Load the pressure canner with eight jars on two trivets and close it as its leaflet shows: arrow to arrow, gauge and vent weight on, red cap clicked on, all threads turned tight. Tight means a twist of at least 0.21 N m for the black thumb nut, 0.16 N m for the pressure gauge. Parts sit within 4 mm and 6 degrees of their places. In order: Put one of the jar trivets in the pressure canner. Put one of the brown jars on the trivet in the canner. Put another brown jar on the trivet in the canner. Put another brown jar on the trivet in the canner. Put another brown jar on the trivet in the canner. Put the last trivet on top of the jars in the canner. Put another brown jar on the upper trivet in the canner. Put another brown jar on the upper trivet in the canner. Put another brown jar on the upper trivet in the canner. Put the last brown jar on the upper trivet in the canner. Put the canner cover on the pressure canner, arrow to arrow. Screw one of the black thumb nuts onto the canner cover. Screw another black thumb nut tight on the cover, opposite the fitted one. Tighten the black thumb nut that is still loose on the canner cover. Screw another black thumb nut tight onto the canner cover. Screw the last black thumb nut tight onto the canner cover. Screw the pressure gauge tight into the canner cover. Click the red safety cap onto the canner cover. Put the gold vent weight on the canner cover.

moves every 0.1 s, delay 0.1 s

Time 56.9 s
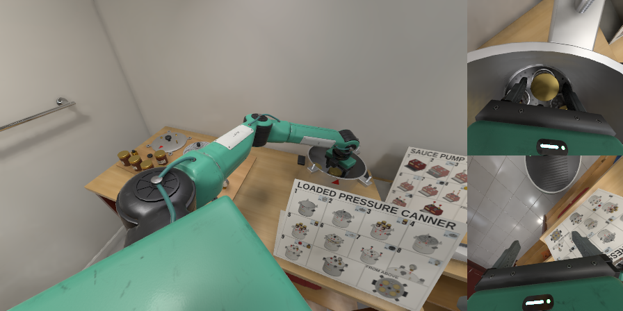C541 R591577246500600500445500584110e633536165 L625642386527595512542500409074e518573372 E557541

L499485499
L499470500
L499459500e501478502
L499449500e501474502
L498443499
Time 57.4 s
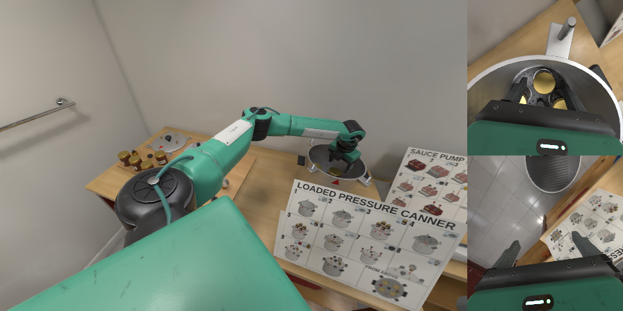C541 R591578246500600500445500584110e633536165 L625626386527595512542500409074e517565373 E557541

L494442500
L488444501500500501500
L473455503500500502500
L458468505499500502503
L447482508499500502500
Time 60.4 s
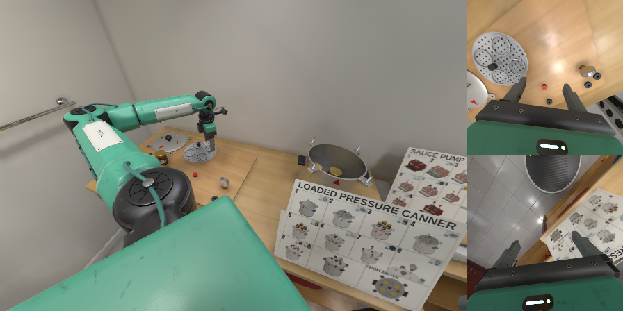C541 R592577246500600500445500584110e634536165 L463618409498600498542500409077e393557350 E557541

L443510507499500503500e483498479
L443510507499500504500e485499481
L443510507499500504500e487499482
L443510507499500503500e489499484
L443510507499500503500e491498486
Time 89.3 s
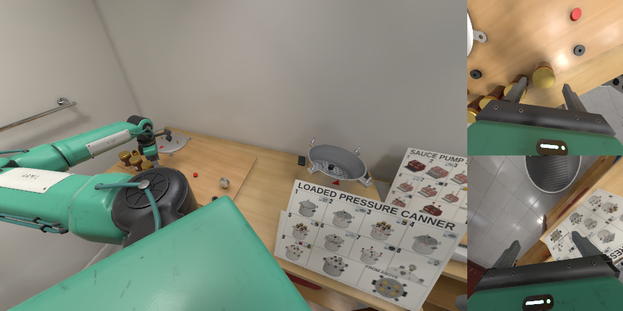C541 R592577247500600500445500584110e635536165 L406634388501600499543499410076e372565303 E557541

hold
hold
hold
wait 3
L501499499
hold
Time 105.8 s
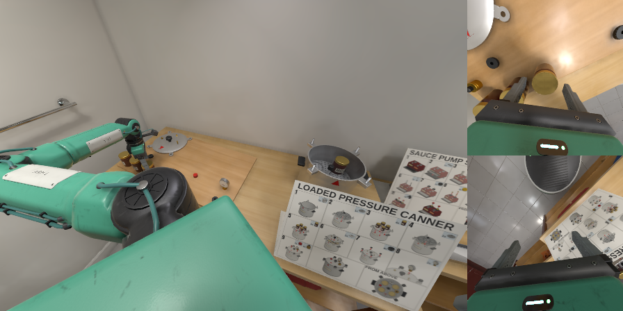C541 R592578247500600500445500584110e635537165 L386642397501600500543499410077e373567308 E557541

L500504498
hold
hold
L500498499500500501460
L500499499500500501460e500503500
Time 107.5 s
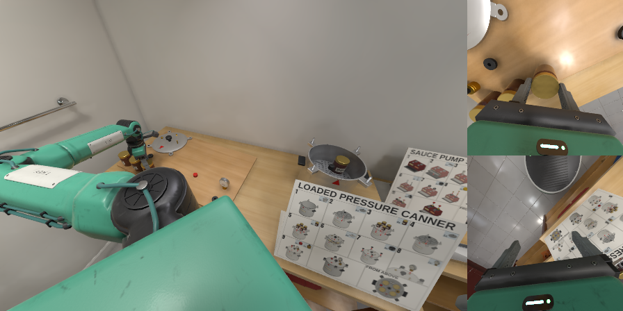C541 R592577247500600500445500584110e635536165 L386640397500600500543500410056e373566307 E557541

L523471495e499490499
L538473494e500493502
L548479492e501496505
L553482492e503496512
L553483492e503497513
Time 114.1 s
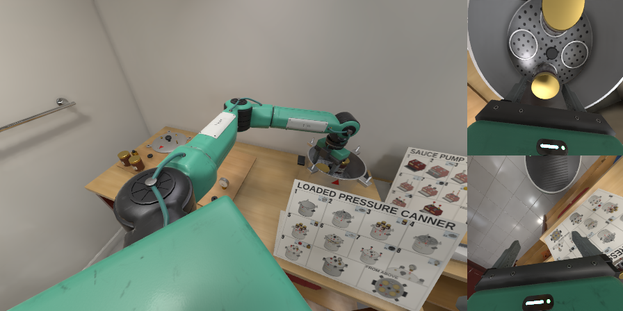C541 R591577246500600500445500584110e633536165 L595621373501600500543500410074e502562380 E557541

L498471500
L495461500
L484456502500501500500
L471458503500503500503
L457470506500505500500e462488510
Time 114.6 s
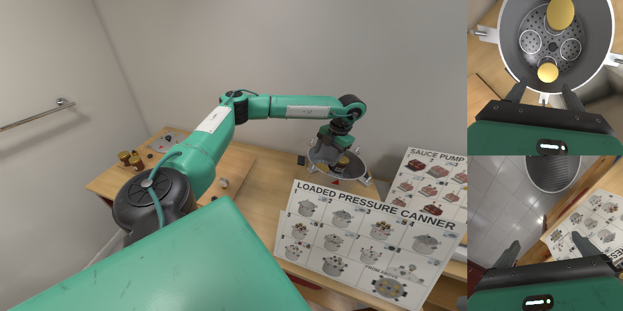C541 R591577246500600500445500584110e633536165 L587601374501600500540500409077e496555382 E557541

Re501502501 L447484508500506500500e453493510
L443495509500506500500e449497508
L442499508500507501500
L443499508500507501500
L443502508500507501500
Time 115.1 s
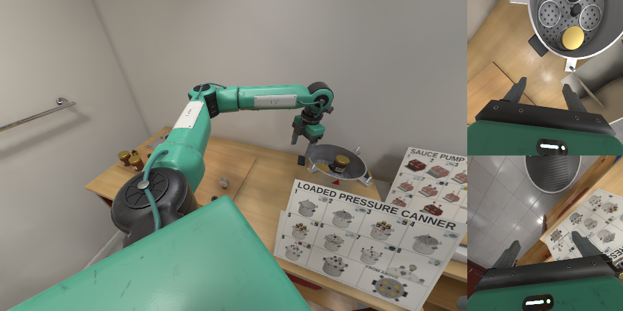C541 R592577246500600500445500584110e634536165 L561599378501600500530500405077e468553386 E557541

L443504508500507500500
L443505507500507500500
L443507507499507501500
L444508508499507501500
L445508508500506500500
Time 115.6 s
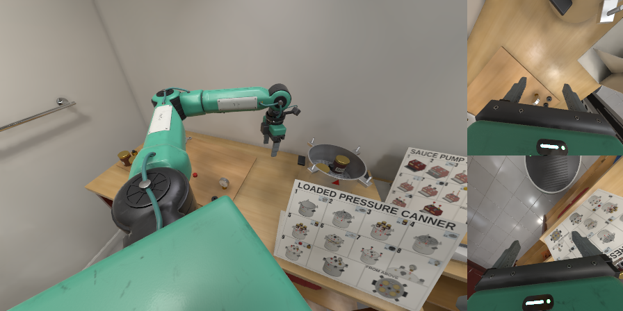C541 R592577246500600500445500584110e634536165 L531603382501600500518499402077e438556381 E557541

L445508507500506500500
L445509507500507501500
L444509508500507501500
L444509508500507500500
L445508507500507500500
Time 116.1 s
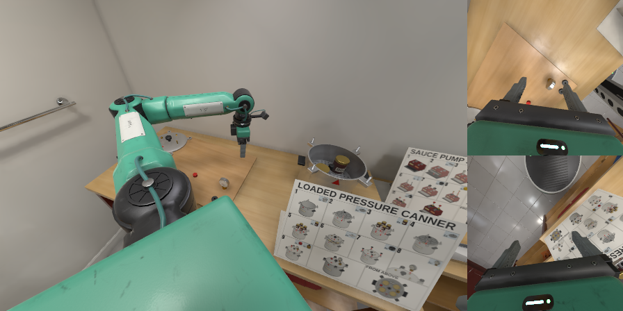C541 R592577246500600500445500584110e634536165 L501608387501600500505500400077e410557366 E557541

Re500500501 L445508507500506501500e460501466
L445508507501506501500e463501466
L445508508501507500500e465501464
L445508508500507500500e469500464
L445509507500507500500e472500465
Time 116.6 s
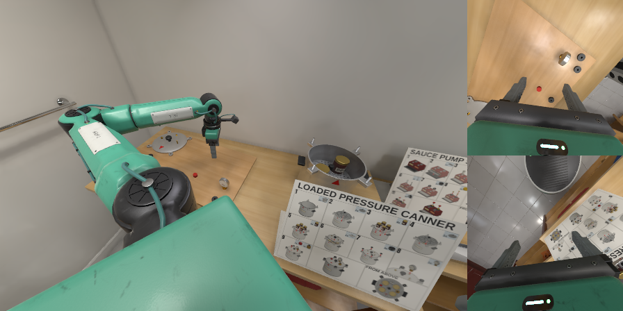C541 R592577246500600500445500584110e634536165 L472613391501600500493500400077e390558347 E557541

L445509507500507500500e475500464
L444508508500506500500e478500466
L445508508500506501500e481499468
L445508508501507501500e484499470
L445508508501507501500e486500472
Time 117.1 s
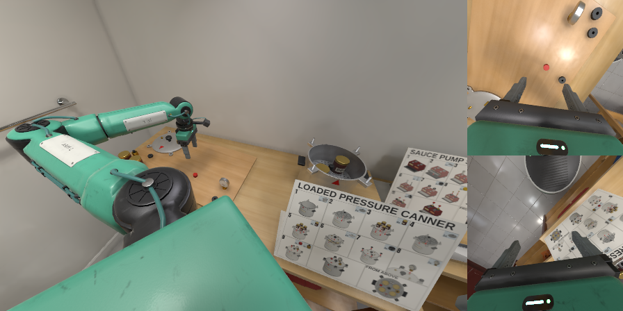C541 R592578247500600500445500584110e635536165 L440619396501600500479500402077e379558328 E557541

L445508508500507500500e489500475
L444509508500507500500e491500478
L445508508501506500500e493500482
L444508508501506501500e495503483
L445508507501507501500
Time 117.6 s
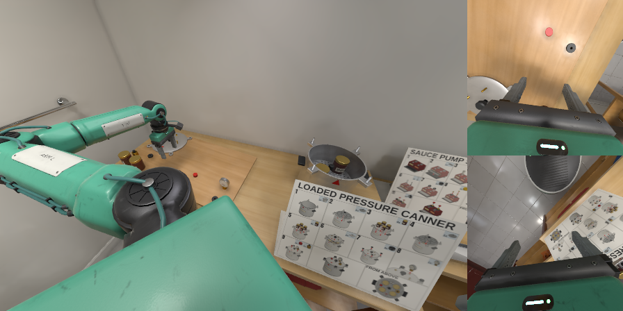C541 R592577247500600500445500584110e635536165 L413624400501600500469500405077e375558316 E557541

L445509508500507501500
L445509508500507500500e498502493
L445508508501507500500e499506496
L445508508501506501500e500505500
L445508508501506501500e501504503
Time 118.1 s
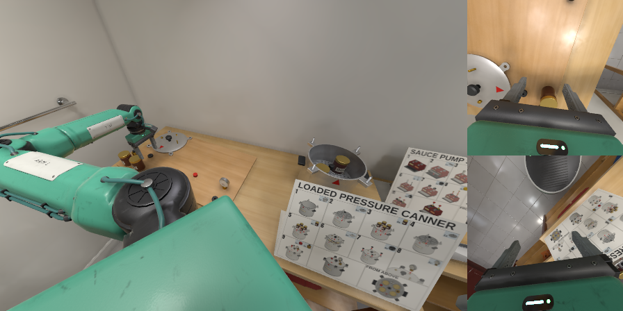C541 R592577247500600500445500584110e635536165 L384629404501600500457500410077e374560313 E557541

L450508507500506501500e502506505
L457507506500506500500
L472508504
L486509502501502501500
hold
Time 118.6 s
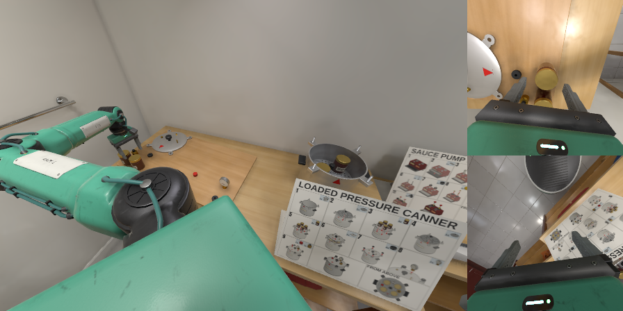C541 R592576247500600500445500584110e635536165 L365633407501600500449500414077e375561316 E557541

L500501499
hold
L500499499500500500500
L499499499
L500502498
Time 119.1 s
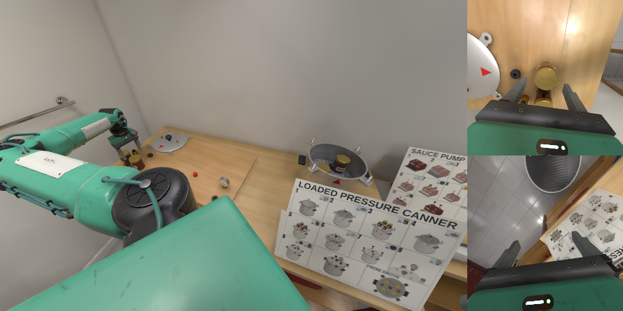C541 R592576247500600500445500584110e635536165 L365634407500600500449500414077e375561317 E557541

L500507498
L500513498
L499517497
L500515498
L500509498
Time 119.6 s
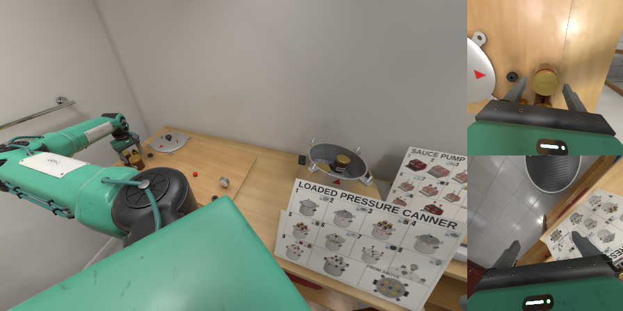C541 R592576247500600500445500584110e635536165 L365641407500600500449500414077e375564317 E557541

L500504498
hold
hold
L499498499500500500460
L499498499500500500460
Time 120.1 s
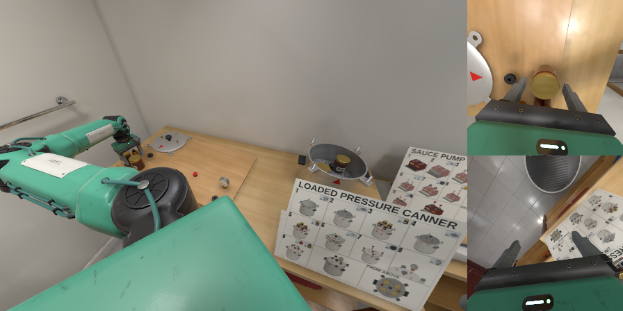C541 R592576247500600500445500584110e635536165 L365642406500600500449500414076e375564317 E557541

L500499499500500500460
L500499499500500500460
L500499499501500500490
L500499499501500500490
L500499499500500500490
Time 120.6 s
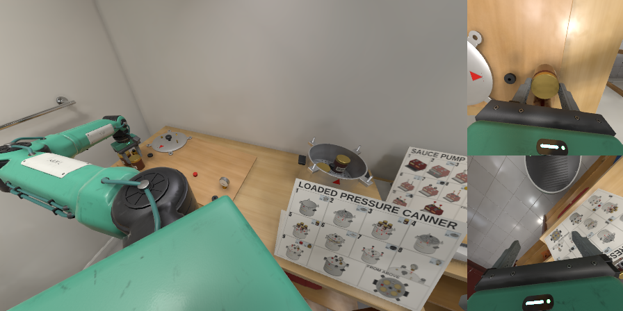C541 R592576247500600500445500584110e635536165 L365642407500600500449500414056e375564317 E557541

hold
hold
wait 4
L501499499
hold
hold
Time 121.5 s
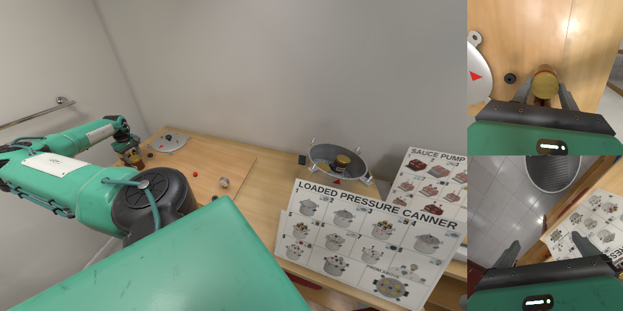C541 R592576247500600500445500584110e635536165 L365642407500600500449499414056e375564317 E557541

hold
L501493499
L503486498e499497497
L512477496500501500500e498494493
L525471493
L540474491500503500500
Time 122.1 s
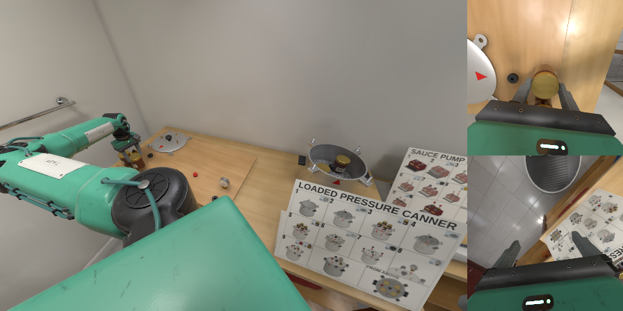C541 R592577246500600500445500584110e635536165 L369637406500600500448499414056e375562314 E557541

L550480490500504499500
L554483490500504499500e498494495
L555484489500503499500e500495497
L555485488500503500500e501495503
L555484488500504500500e502496507
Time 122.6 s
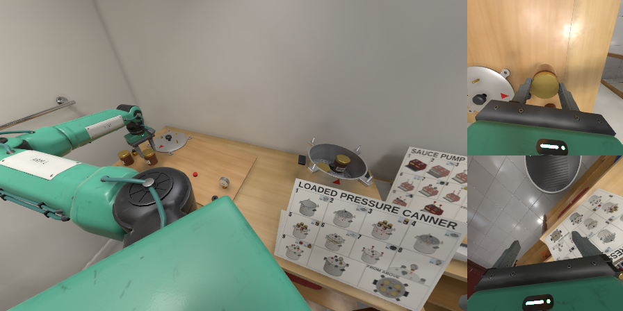C541 R592576247500600500445500584110e635536165 L396626402500600500443500418056e374556313 E557541

L555484489500504499500
L555484489500504499500
L555485489499504500500e506496518
L556484489500504500500e507499520
L555484489500504499500e508501522
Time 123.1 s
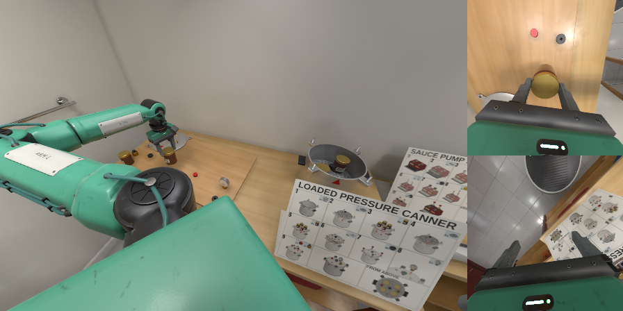C541 R592576247500600500445500584110e634536165 L425618397499600500438499422056e376554320 E557541

L554484489500504499500e510500525
L554484489500504499500e513499529
L555485488500504500500e516502533
L555484489500504500500e519503536
L554484490500504500500e523500538
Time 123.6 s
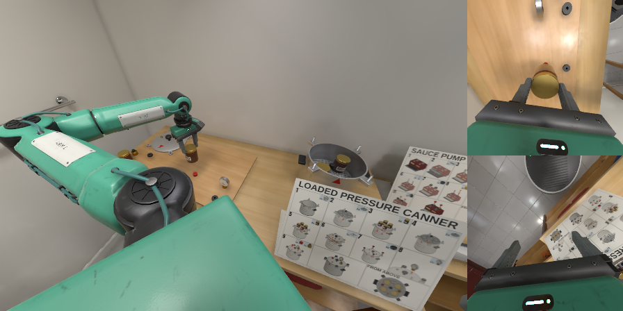C541 R592576247500600500445500584110e634536165 L457610391500600500432500427056e383555336 E557541

L553485489500504500500e526500539
L554484488500504499500e530504540
L555483489500504499500e534504541
L554485489500503500500
L554485489500503500500
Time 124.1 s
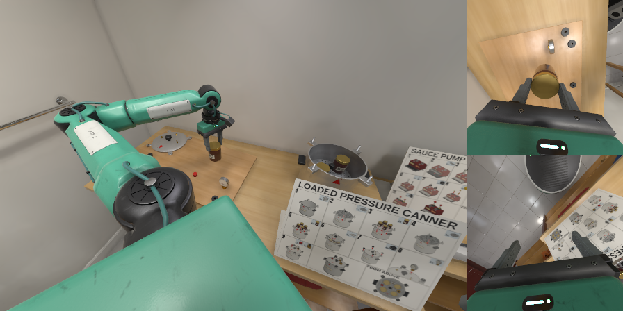C541 R592576246500600500445500584110e634536165 L483603387500600500427500432056e399556357 E557541

L555484489500504499500
L555484489500504499500
L554484489500504500500
L554484489500504500500
L554484489500504499500
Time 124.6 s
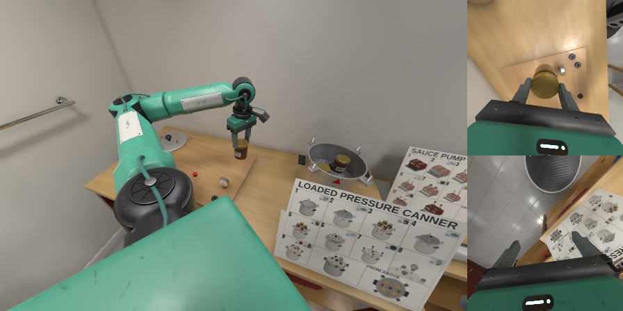C541 R592576246500600500445500584110e634535165 L513595382499600500423499437056e425557375 E557541

Re500500501 L554484489500504499500e557497523
L554484489500504500500e559496520
L555484489501504500500e560495516
L555486488501504500500e560494511
L555487488500504499500
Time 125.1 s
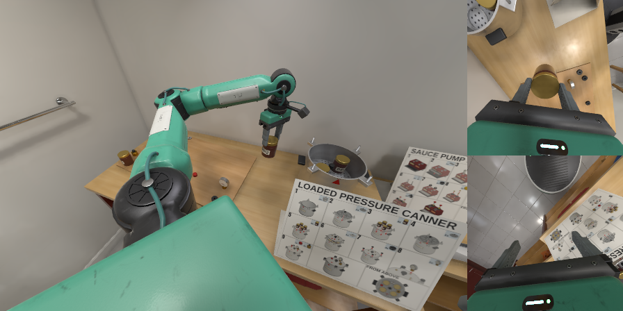C541 R592577246500600500445500584110e634536165 L542589377500600500418499442056e455555385 E557541

L555488489500504499500
L555490489500504499500
L555493489501504500500
L555494489501504500500
L556496489500503499500
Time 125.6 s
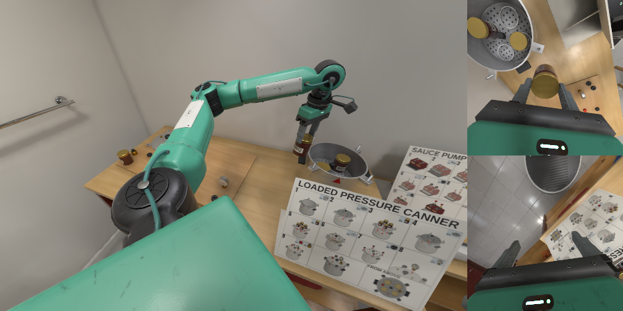C541 R592575246500600500445500584110e634535165 L571583372499600500414499449056e486551384 E557541

L556498489500503499500
L555499489501504499500
L555499489501504499500
L555502490500504499500
L550514491500503499500
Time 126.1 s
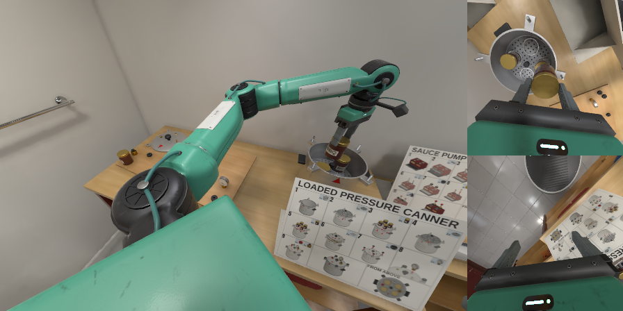C541 R591575246500600500445500584110e633535165 L601583367499600500411499454056e514549375 E557541

L542528492501503499500
L524542496
L508550499
L499551501
L497545501
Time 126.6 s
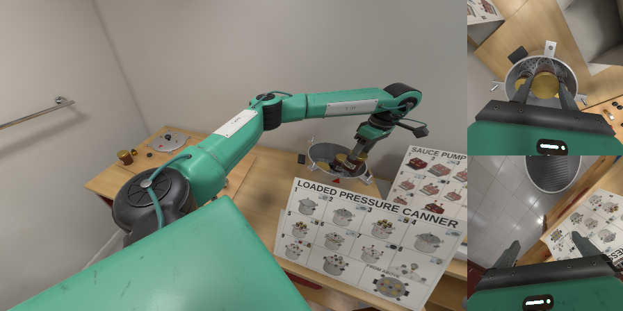C541 R591575246500600500445500584110e633535165 L616602365500600500410500457056e523559370 E557541

L498532500
L499519500
L499508499
hold
hold
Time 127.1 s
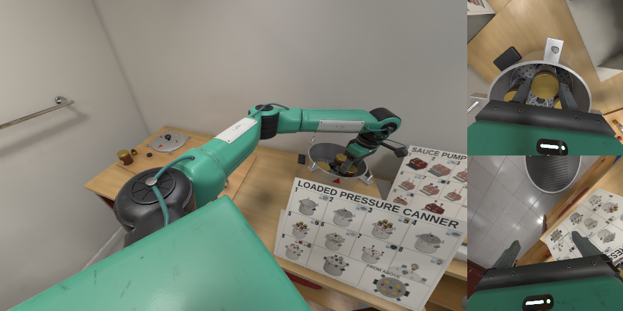C541 R591575246500600500445500584110e633535165 L616615365500600500410500457056e523564370 E557541

hold
hold
hold
L498497500
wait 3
Re501497500 L499501500499500500500e502499497
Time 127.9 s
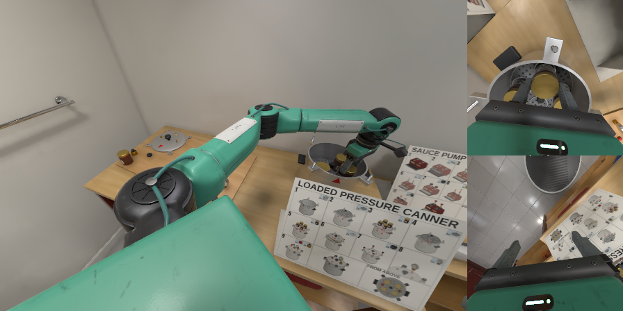C541 R591575246500600500445500584110e633535165 L616615365500600500410500457056e523563370 E557541

L499505500e502499498
L499508500e504503497
L498509499
L499506499
L499507499500500500518
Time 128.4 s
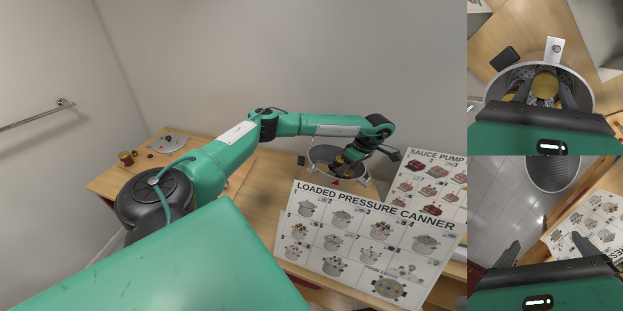C541 R591578246500600500445500584110e633536165 L616621365500600499410500457056e523567370 E557541

hold
hold
hold
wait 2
L499493500
L499485500
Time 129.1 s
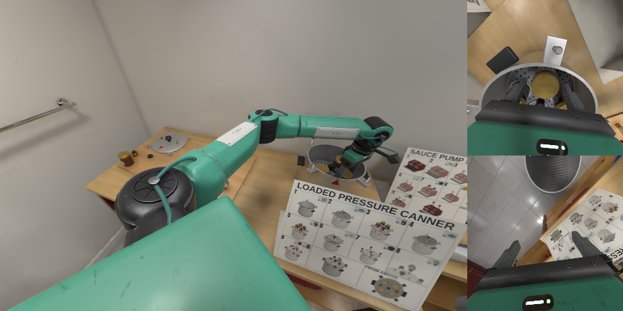C541 R591578246500600500445500584110e633536165 L616622365500600499410499457074e523567369 E557541

L498472500
L495462500
L484456502500499500500
L472458505500498500503
L458471509500496500500
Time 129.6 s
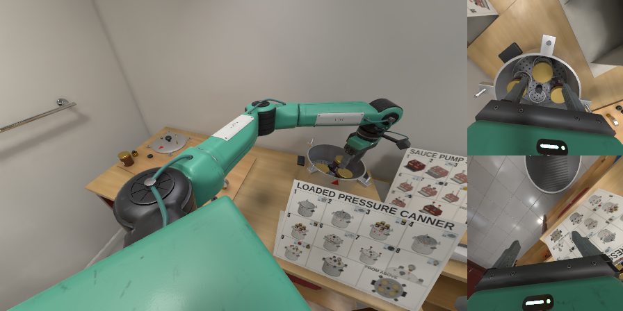C541 R591578246500600500445500584110e633536165 L610604366500600499410500456077e517559373 E557541

L449484510500495500500
L444494511500495500500
L444497510499495500500
L444499510499494501500
L444499510500494501500
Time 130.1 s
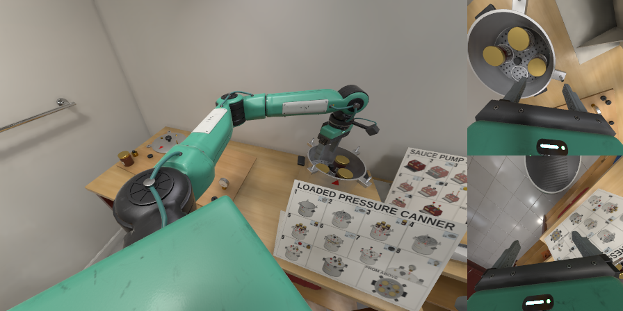C541 R591578246500600500445500584110e634536165 L580599372501600500415500447077e491559383 E557541

L443500510500494501500
L443500510500495501500
L443502511499495501500
L444503510499494501500
L444504510500494501500
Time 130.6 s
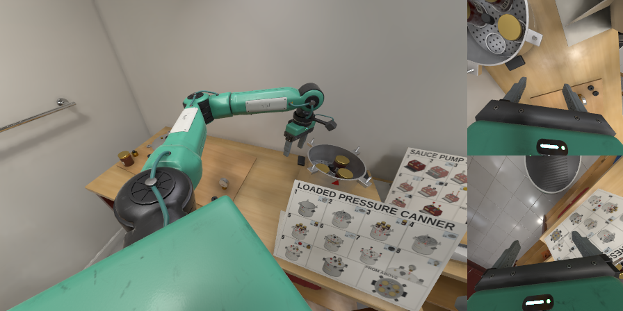C541 R592578246500600500445500584110e634536165 L553600377501600499421500439077e462560386 E557541

L445504510500494500500
L444505510500494500500
L445506509500495501500
L446507509500495501500
L446508509500494501500
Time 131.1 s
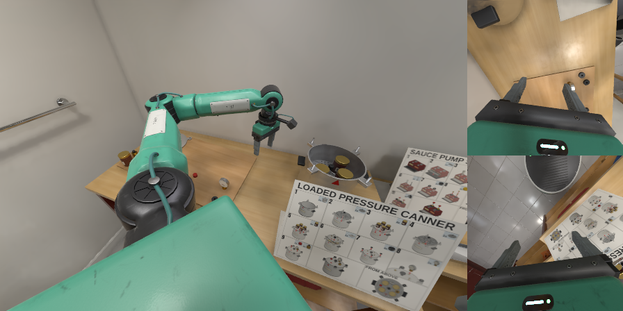C541 R592578246500600500445500584110e634536165 L522604383500600500428500431077e432559379 E557541

L445508509500494500500
L445507509500495500500e451495474
L445507510500495500500e454497472
L446507510500494500500
L446507510500494500500
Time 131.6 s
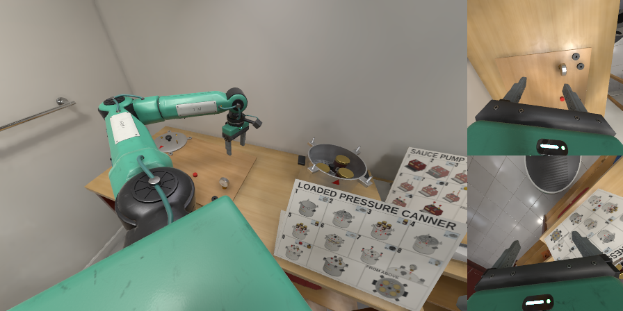C541 R592577246500600500445500584110e634536165 L496608388501600500435500424077e406555363 E557541

L446507509500495501500
L446507509500495501500
L446507510500494500500e471496466
L446507510500494500500e472498465
L446508510501494500500e477497467
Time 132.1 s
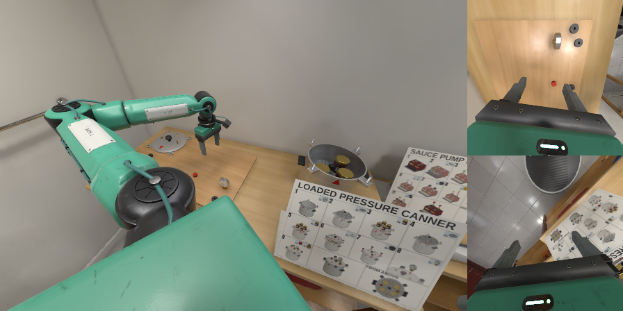C541 R592577246500600500445500584110e634536165 L467612394501600499443500418077e388553344 E557541

L446508510501494501500e480496469
L446507509500495501500e483496471
L446507509500495500500e485497472
L445507510500494500500e487497474
L446507510501494500500e490499478
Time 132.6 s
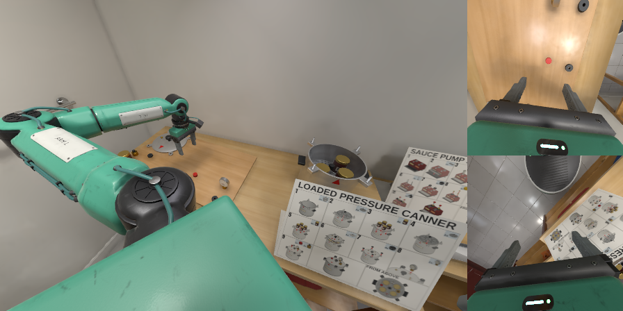C541 R592577247500600500445500584110e634536165 L438617399501600499451500413077e379550328 E557541

L446507510501495501500e491500480
L446507510500495501500e493502484
L446507510500494501500
L446508510500494500500
L446507510501495500500e497503492
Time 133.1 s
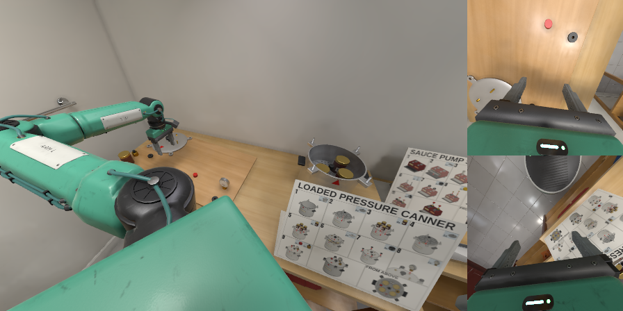C541 R592577247500600500445500584110e635536165 L409622405501600499461499408077e376551320 E557541

L445507510501495501500e498505495
L446507510501494501500e499506498
L445507510500494500500e500507501
L446507510500494500500
L446507510501495501500
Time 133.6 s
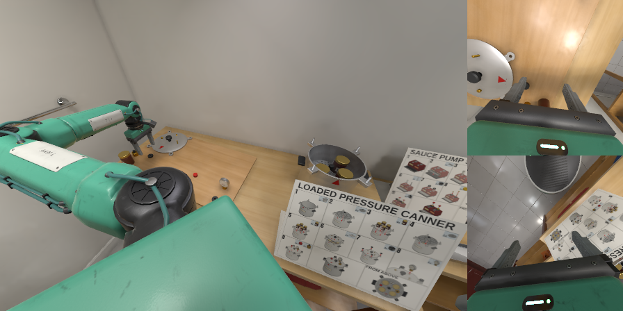C541 R592578247500600500445500584110e635537165 L377628411501600499471499404077e376556319 E557541

L446508510501495501500
L446507510501494501500e506511516
Re500503501 L447507510500494501500e509513521
L451506509500495501500
L458506509501496501500
